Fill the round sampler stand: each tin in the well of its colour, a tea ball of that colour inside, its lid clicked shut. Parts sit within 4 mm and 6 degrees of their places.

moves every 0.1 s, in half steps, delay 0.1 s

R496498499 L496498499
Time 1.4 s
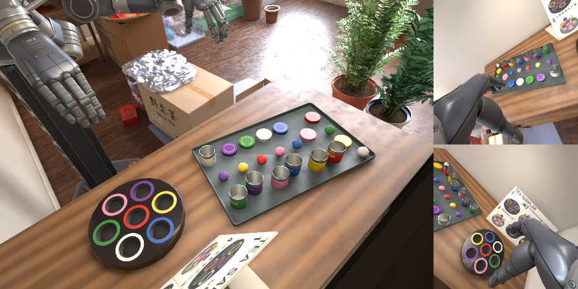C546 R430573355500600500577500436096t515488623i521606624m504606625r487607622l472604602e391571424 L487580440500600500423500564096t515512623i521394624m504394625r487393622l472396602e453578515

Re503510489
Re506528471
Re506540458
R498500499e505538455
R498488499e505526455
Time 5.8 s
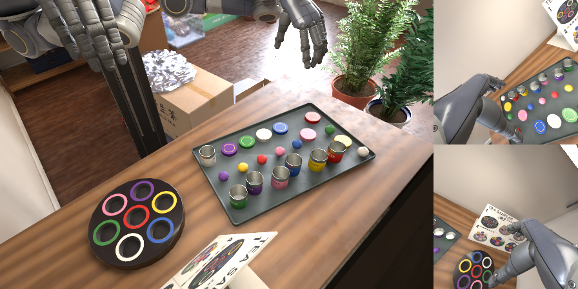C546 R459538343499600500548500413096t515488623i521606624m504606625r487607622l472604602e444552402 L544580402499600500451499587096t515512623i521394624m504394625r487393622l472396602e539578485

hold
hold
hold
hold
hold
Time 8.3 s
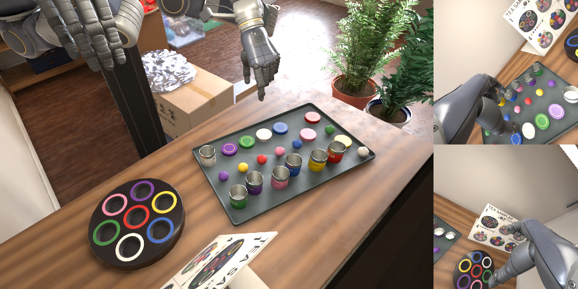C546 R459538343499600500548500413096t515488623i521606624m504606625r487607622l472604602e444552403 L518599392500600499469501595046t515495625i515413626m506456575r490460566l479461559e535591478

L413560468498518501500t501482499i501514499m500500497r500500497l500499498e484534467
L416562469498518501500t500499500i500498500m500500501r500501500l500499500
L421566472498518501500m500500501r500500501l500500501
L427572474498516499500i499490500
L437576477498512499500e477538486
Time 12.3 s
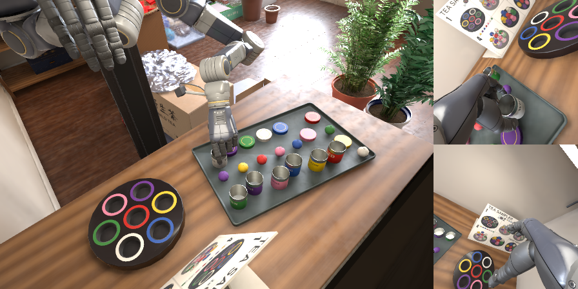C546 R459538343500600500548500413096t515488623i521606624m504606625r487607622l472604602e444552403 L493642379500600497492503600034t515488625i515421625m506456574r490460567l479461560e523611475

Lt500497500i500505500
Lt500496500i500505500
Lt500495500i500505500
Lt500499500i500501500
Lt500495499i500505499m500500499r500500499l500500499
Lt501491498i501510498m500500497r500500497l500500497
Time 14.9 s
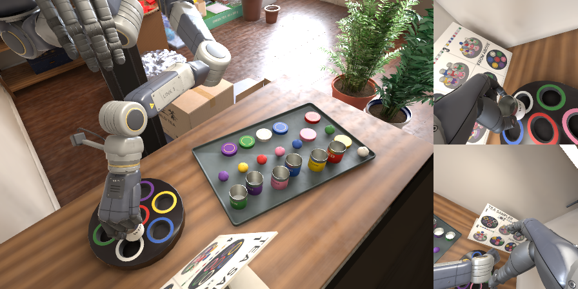C546 R459538343500600500548500413096t515488623i521606624m504606625r487607622l472604602e444552403 L441629316500600499519501598027t515483624i515428625m506455563r490458556l478458551e492587410

L488530481496502499500
L500516494
hold
hold
L501498504500500500500
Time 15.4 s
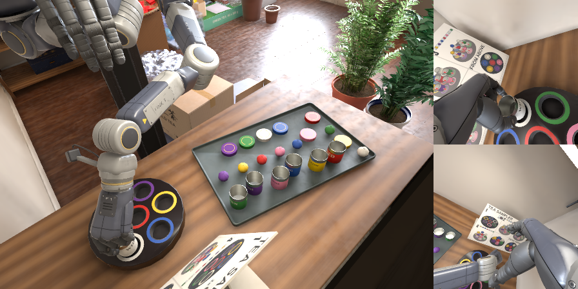C546 R459538343500600500549500413096t515488623i521606624m504606625r487607622l472604602e444552403 L438634312500600497520503598027t515483624i515428625m506455563r490458556l478458551e484587407

hold
hold
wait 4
L501502504t501483497i503518496r500499500
L501506504t501481496i503519495
L499508504501500502500t501479496i503521495
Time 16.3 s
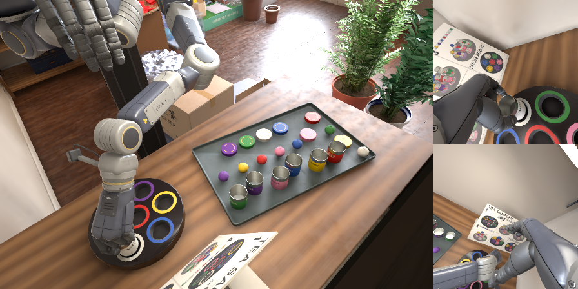C546 R459538343500600500548500413096t515488623i521606624m504606625r487607622l472604602e444552403 L439635313500600497520503598027t515483624i515428625m506455563r490457556l478458551e484587407

L499508504
L501510504
L501510504
L499510502
L499508502
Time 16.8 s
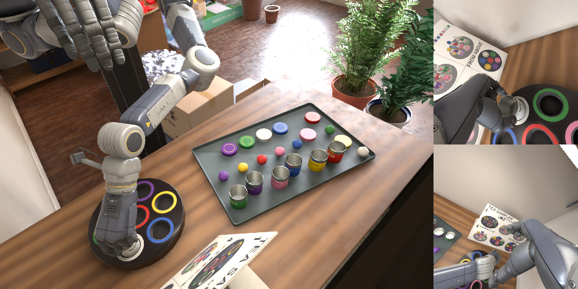C546 R459538343500600500548500413096t515488623i521606624m504606625r487607622l472604602e444552403 L439637313499600498520503598026t515483624i516428626m506455563r490457556l478458551e484589408

L499508502
L499508502
L499508502
L499508502e498498499
L499506502e499496498
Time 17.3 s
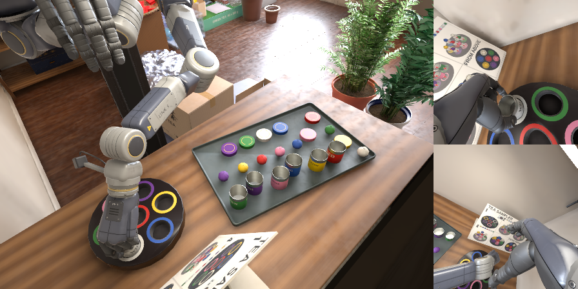C546 R459538343500600500548500413096t515488623i521606624m504606625r487607622l472604602e444552403 L439640313499600498520503598026t515483624i516428626m506455563r490457556l478458551e484590408

L501502502
hold
hold
L499500502t501485497i501515496
Lt500495499i500505499
Lt500501500i500499500
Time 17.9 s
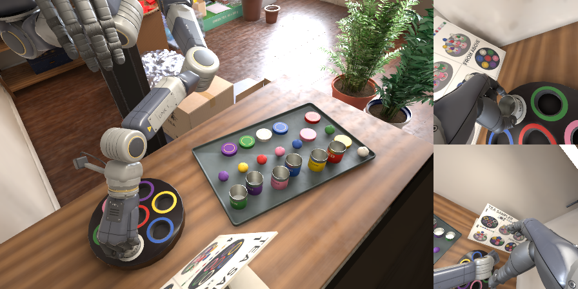C546 R459538343500600500548500413096t515488623i521606624m504606625r487607622l472604602e444552403 L439641313499600497520503598027t514483624i515428625m506455563r490457556l478458551e484589408

L501498502t500502500i501498500
Lt500503500i501497500
L501492502t500504500i500496500
L504474505t501504500i500493500m500501505r500502503l501502502
L514456511500498500500t500501500m500501506r500501503l500501503
L545456524500492500500t501499500i500497500m500500506r500502507l501502506
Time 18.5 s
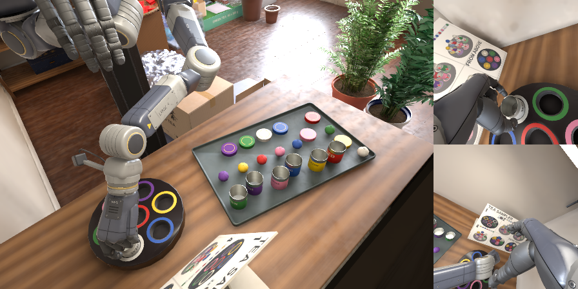C546 R459538343500600500548500413096t515488623i521606624m504606625r487607622l472604602e444552403 L440637313499600498520503598035t515489624i516421626m506456565r490458558l478459552e485589408

L574466536500488500500t500501500i499497500m500500506r500500504
L588480544500486500500t500501500m500500506r500500504l500500503e574508538
L591490546502486499500r500500502l500500502e571506543
L593496545502486499500i500499500r500500502l500500502
L591498546502486499500
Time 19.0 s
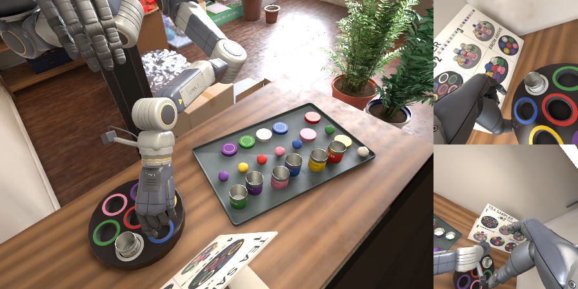C546 R459538343500600500549500413096t515488623i521606624m504606625r487607622l472604602e444552403 L461631323500600497508503600037t515489624i515418626m506456574r490459564l478460558e502590416

L591500546500486500500r500500501
L593500545500486500500r500501501e547514551
L593500545502484499500e545506551
L590500544502484499500r500501501
L588504543502486499500
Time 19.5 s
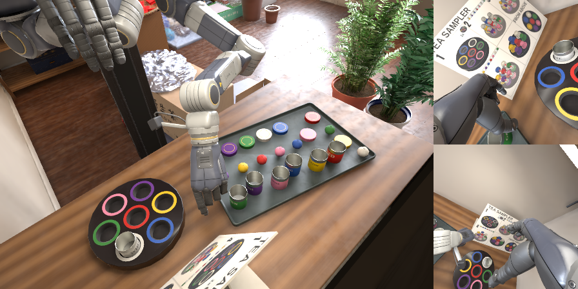C546 R459538343500600500549500413096t515488623i521606624m504606625r487607622l472604602e444552403 L488631335500600497494503600038t515489624i515417626m506456574r490460566l478461559e517594432

L581506540500488500500
L562510532499490498500
L540514521501494498500e511504524
L519508509
L504500501500498500500
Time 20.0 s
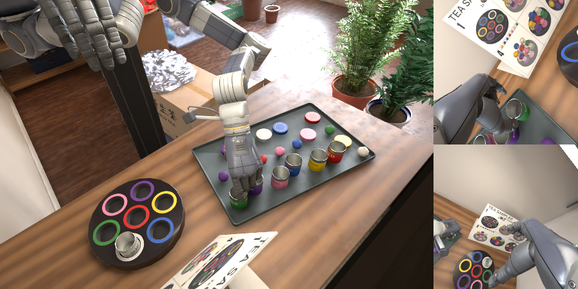C546 R459538344500600500549500413096t515488623i521606624m504606625r487607622l472604602e444552403 L506634343501600498485502599038t515489624i515417626m506456574r490460566l478461559e524598444

hold
L496498501
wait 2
L496500501
hold
L496498501
